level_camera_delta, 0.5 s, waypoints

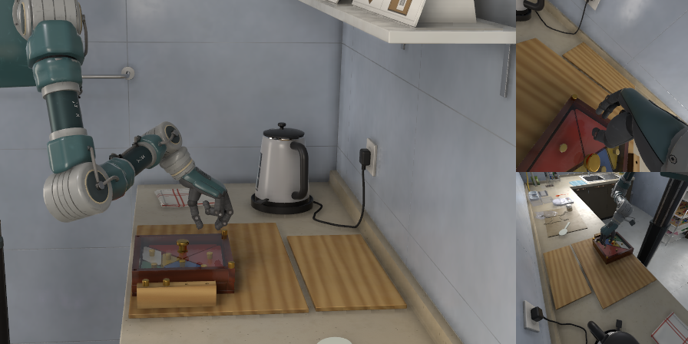R -101 621 1766, 0 100 0, 99 0 11, 26, tips 15 27 124, 24 67 126, 6 67 125, -10 40 66, -21 39 60. Base. Camera 744, 0 27 96, 100 -2 0

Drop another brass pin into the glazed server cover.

R440513351499566501499t500500500i500500500m500500500l500500500 B500500500
